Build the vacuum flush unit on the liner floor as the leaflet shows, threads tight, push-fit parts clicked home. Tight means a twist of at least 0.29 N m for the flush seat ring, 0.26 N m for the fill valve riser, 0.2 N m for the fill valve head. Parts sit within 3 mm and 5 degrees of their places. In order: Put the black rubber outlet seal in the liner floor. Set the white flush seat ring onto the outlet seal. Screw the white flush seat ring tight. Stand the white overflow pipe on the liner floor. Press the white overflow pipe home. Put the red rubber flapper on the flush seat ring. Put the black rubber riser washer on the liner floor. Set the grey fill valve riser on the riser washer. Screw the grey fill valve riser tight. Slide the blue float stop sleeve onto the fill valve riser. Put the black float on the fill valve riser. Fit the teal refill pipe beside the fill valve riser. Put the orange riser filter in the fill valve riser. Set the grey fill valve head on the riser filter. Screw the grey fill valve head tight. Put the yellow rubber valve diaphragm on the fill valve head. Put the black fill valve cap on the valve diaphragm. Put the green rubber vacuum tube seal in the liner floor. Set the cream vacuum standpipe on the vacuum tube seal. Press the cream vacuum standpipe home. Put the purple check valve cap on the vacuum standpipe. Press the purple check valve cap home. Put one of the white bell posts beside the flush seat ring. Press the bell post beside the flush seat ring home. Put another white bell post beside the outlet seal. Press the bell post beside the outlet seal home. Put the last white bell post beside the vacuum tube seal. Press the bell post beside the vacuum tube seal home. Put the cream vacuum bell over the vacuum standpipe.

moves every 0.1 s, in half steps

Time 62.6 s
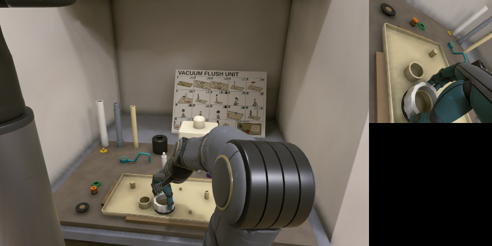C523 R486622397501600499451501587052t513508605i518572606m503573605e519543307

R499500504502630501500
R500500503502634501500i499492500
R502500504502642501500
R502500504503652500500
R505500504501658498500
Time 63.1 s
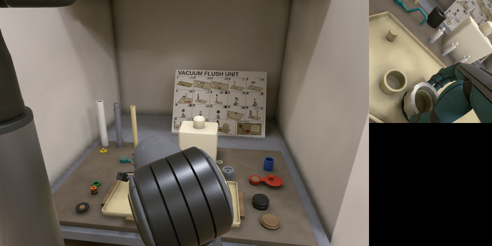C523 R486622398500600498535502594052t513508605i518572605m503573605e497544303

R503500503504636498500
R503500503504604498500
R503500500503574500500
R503500500500556500500e575488601
R503496500502550501500
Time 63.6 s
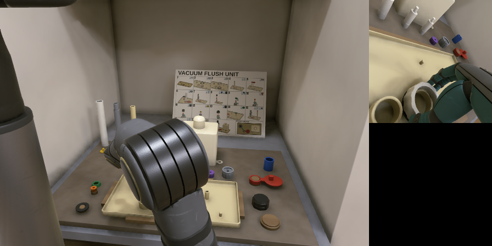C523 R486622398500600499587500550052t514507605i518572606m503572605e496542319

R502496501502548501500
R502498501503546500500t498513499
R502500501501540498500
hold
hold
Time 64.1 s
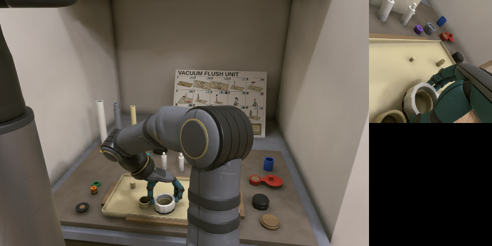C523 R486622398500600500597500524052t512507605i518572606m503572605e512544338

R501500498500506500500
hold
hold
hold
R503498500500498500500t500507500i500496500m500497500
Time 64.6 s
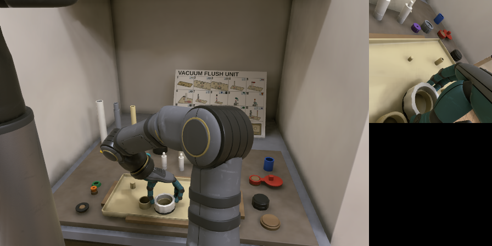C523 R486622398500600500598500522052t512507605i518572606m503573605e512544339

R504498498500492500500t500501500i500499500m500499500
R503498497500478500500t500499500i500501500m500501500e490490466
R501498498499462502500t500499500i500502500m500502500e451482421
R500502497497448500500t499499500i500503500m500503500e395484375
R501502498498440499500t499498500i500503500m500503500
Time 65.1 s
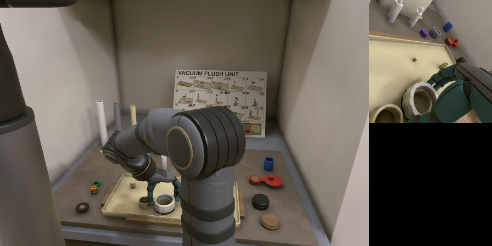C523 R486622398499600499592501540058t513504605i518575606m503575605e507542330

R500502500501428498500t499497500i500503500m500503500
R500498503502404501500t500497500
R500494503502382501500
R500492500502366501500
R500494500503360503500
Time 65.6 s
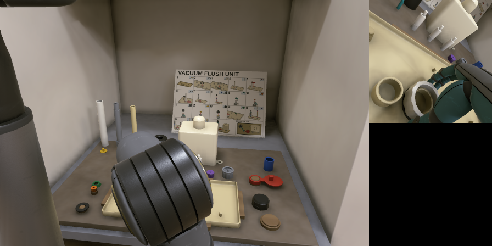C523 R486623398500600498555501583063t513502605i518577606m503577605e495544306

R500496500503362503500i499501500
R502496501503366503500
R504498501503370500500
R504502501503372500500
R506504502501368498500
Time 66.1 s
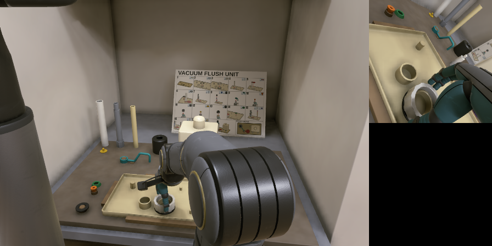C523 R485622397500600499465501594063t513501605i517578606m503577605e514543304

R504504501503368500500t500501500i500499500m500498500
R504502501503396500500t500507500i500494500m500492500
Rt500511500i500489500m500489500
R503500503502472501500t500510500i500490500m500499500
R502500501500496500500t500501500i500502500m500500499
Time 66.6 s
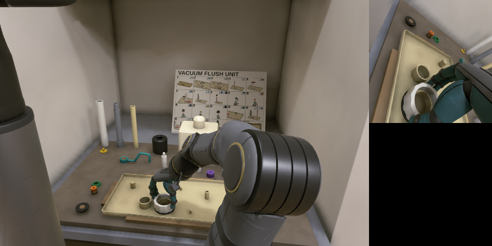C523 R486622397500600500423500563054t513506605i518572606m503573606e524543313

R502500501500536500500t500507500i500499500m501498499
R502500501500576500500t500512499i500495500m501495499
R500500503500608500500i500494500
R500500503500624500500t501513499i499491499m500492499
R500500503502628501500
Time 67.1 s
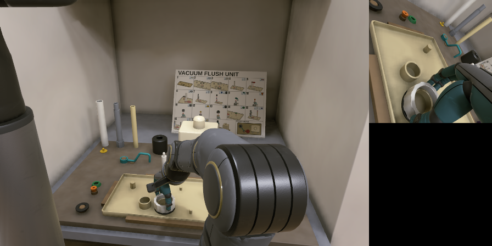C523 R486622397500600499464501593053t512508605i518573605m504573605e518543306

R500500503502634501500
R502500504503640500500
R502500504501650498500
R505500504501660498500
R505500504501652498500e459492593
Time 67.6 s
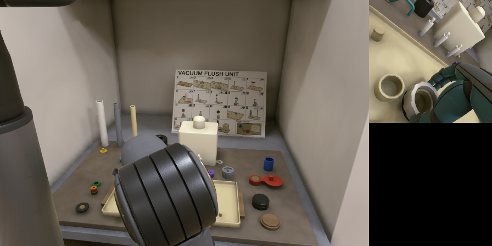C523 R486623398500600498553502585053t513507605i518573605m504573605e496544304

R504500501503626500500
R503500500503596500500
R503498500503576500500
R503496500502566501500e622500647
R502496501502562501500
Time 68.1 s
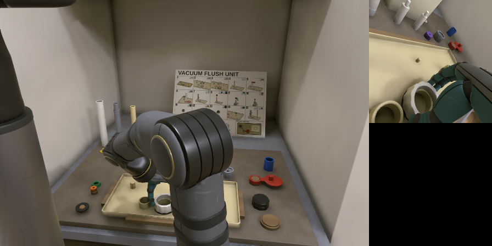C523 R486622398500600499592501539053t514507605i518572605m504572605e503542326

R502498501503550500500
R503500500501534498500
R503500500
hold
hold
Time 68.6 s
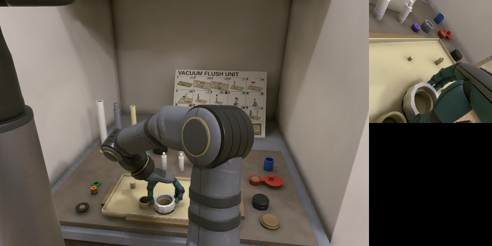C523 R486623398500600500598500522053t513507604i518572605m504572605e512544339

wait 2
R503498500498498499500t500507500i500496500m500497500
R501498498498494499500t500501500i500500501m500499500
R500498500498482499500t500499500i500501500m500501500
R500498500500468500500t500499500i500502500m500502500e479488449
R500500500500456500500t499498500i500502500m500502500e474486434
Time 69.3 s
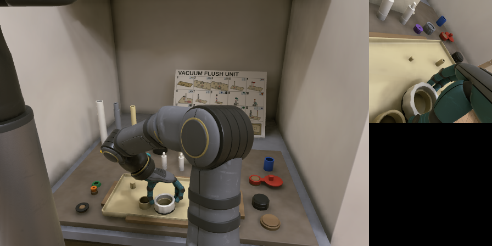C523 R486622398500600500596500528056t514505604i518574605m503574605e512544337

R501502498500450500500t499497500i500503500m500503500e507492454
R501504498498450499500t500496500i500504500m500503500
R502502501497436500500t500497500i500502500
R502498501499412502500t500499500
R499496502500386503500m500501500
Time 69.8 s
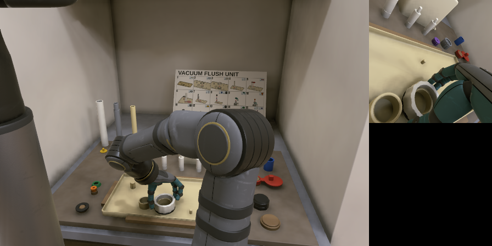C523 R486623398501600498579501561064t513501605i518578605m503577605e521544333

R500494500502368504500
R498494499503360503500
R498496499503358503500
R498496499503358503500
R501498498502356501500
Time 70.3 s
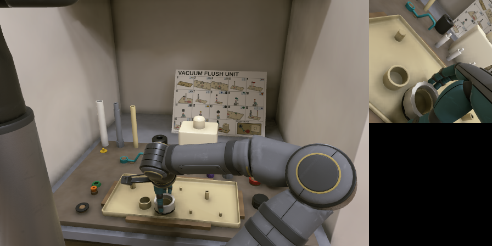C523 R486623398500600498503502600064t513501605i518578605m503578605e554561332

R501498498502356501500
R503498500502356501500
R502500501503374503500t500505500i500495500m500495500
R500500500503414503500t500511500i500490500m500489500
Rt500502500i500499500m500498500
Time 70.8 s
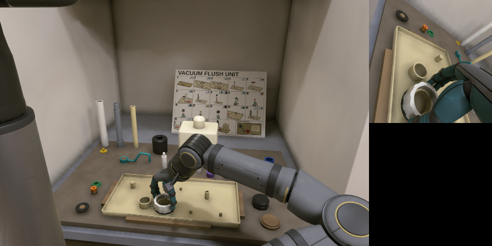C523 R486622397500600499431501572058t513504605i518575605m503575605e569587335

R500500500500484500500t500510500i500494500m500498500
Rt500522498i500487499m500494499
Rt501530495i499481498m500490499
hold
Rt501531493i499480497m501488498
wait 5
R500500503
hold
hold
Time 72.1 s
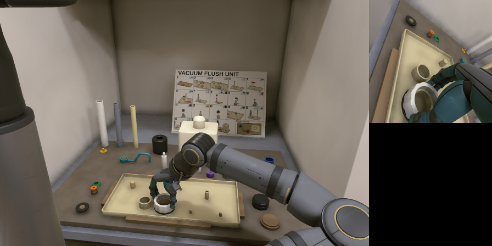C523 R486622397500600499423501563051t514508605i518571605m503572605e569588336

R500500503500538500500e494466482
R500500503502576501500
R499500504502610501500e455382460
R500500503502624501500
R500500503502630501500
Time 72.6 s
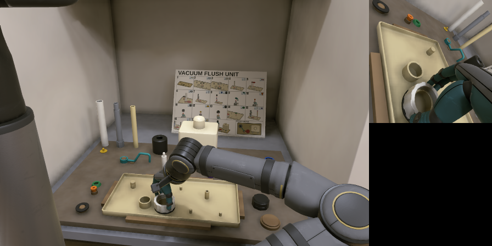C523 R486622398500600499457501590051t513508605i518571605m503572605e564575331

R500500503502632501500
R502500504502634501500
R502500504503630500500
R503500503503610500500
R503500503503586500500
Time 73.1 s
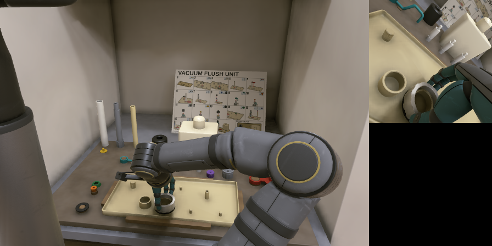C523 R486623398500600500537500593051t513508605i518571605m503572605e542552333

R503500503502566501500
R503500503500554500500
R503500500500550500500
R503500500500548500500
R503500500500548500500
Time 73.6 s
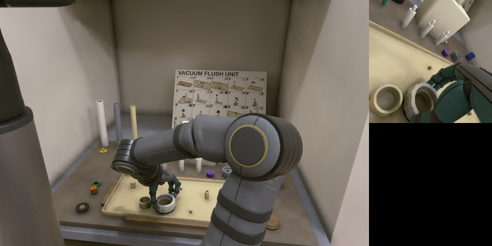C523 R486623398500600500569500572051t512508605i518571605m504572605e527545333

R504500501500548500500
R504500501500548500500
R504500501500548500500e413486480
R504498501499540502500t507531493e443494494
R504496498499532502500e483502514
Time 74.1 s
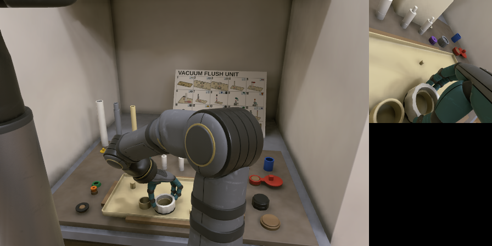C523 R486623399500600500587500549051t508508604i519570605m505572605e512542331

R504500498499524502500t510531494e513508534
R503500500500496500500e500500497
Rt512531494
hold
Rt512532493m499488498
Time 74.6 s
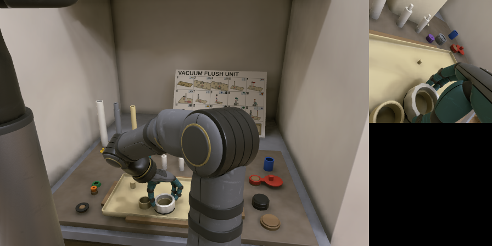C523 R486623399500600501589500546051t509507604i519570605m505572605e512543331

hold
Rt508523497i498487499m499492499
Rt502507500i499496500m500498500
Rt499499500i500501500m500501500
Rt499499500i500501500m500501500
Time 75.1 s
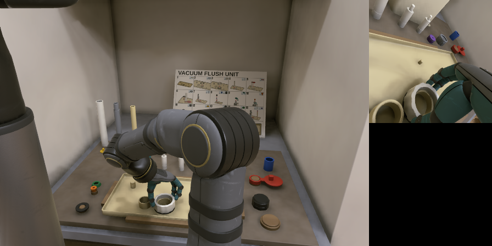C523 R486623399500600500588500547054t510505604i519572605m504573605e512543331

Rt500499500i500502500m500502500
Rt500498500i500502500m500502500
Rt501493500i500506500m500506500
Rt502493500i499506500m500506500
R502494501t503497500i499504500m499503500
R502472501i499501500m499499500
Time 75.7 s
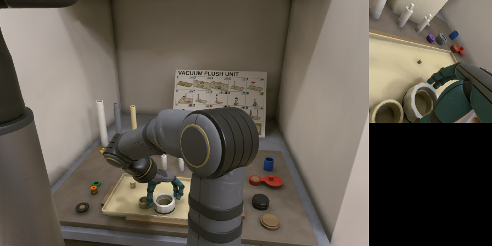C523 R486623399500600500588500547067t511499604i519578606m504579605e512543331

R502452501t501502500i499500500
R505452504m500499500
R508466506
hold
hold
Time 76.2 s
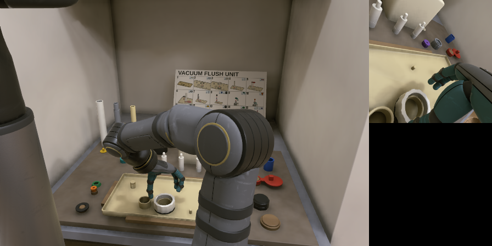C523 R486616399500600500588500547065t512500604i518578605m504578605e518543332

hold
hold
hold
R503496500
R503488500e502488501
R502476501e500476500
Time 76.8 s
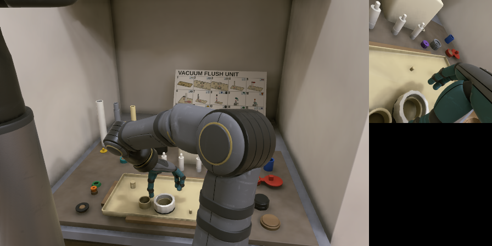C523 R487615399500600500588500547065t512500604i518578605m504578605e518543332

R500462500e497460500
R500448500e500450500
R500434500e504444501
R502428501e507442501
R502430501e507442501
